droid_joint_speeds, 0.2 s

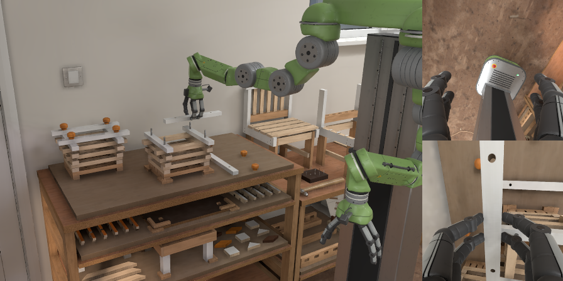R joints 74 44 36 20 142 112 -23, 245 -805 232, 0 -14 -99, -4 99 -14, 23, tips 18 -19 146, 18 20 146, -18 20 146, -18 -20 146. L joints -2 -38 20 125 128 138 -120, 264 190 89, 0 0 -100, 34 -94 0, 126, tips 18 74 147, 18 -74 147, -18 -74 147, -18 74 147. Torso joints 780. Base. Camera 1137 893 770, -48 -82 -33, -86 50 1

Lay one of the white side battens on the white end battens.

[-0.22, 0.10, -0.03, -0.01, -0.09, 0.11, 0.20, 0.93, 0.000, 0.000, 0.000, 0.000, 0.000, 0.000, 0.000, 0.000, 0.000, 0.000, 0.000, 0.000, 0.03, 0.00, 0.00, 0.00, 0.01, -0.01, -0.03, 0.00, 0.000, 0.000, 0.000, 0.000, 0.000, 0.000, 0.000, 0.000, 0.000, 0.000, 0.000, 0.000, 0.000, 0.000, 0.000, 0.00]
